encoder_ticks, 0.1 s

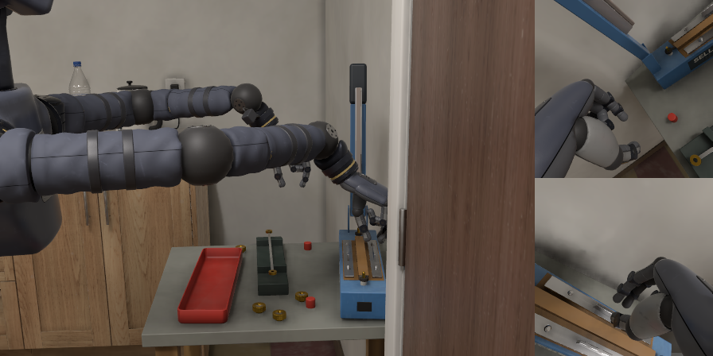R joints 90 0 -97 47 -120 68 -111, 735 -8 107, 2 0 -100, 97 -24 2, 11, tips 15 34 125, 23 59 125, 6 60 125, -10 40 66, -21 39 59. L joints 86 57 -81 95 72 -62 28, 621 275 152, 0 0 -100, -97 24 0, 19, tips 15 -23 125, 15 -70 126, 6 -43 74, -10 -41 66, -22 -39 59. Torso joints 678. Base. Camera 374 -1163 525, 13 96 -24, 99 -14 -2
3074,2052,941,2585,681,2824,789,11,15,34,125,23,59,125,6,60,125,-10,40,66,-21,39,59,3025,2692,1125,3130,2864,1342,2366,19,15,-23,125,15,-70,126,6,-43,74,-10,-41,66,-22,-39,59,678,0,0,2048

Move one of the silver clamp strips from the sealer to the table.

3065,2050,937,2581,676,2816,793,11,15,34,125,23,60,125,6,60,125,-10,40,66,-21,39,60,3025,2692,1125,3130,2864,1342,2366,19,15,-23,125,15,-70,126,6,-43,74,-10,-41,65,-21,-39,59,678,0,0,2048
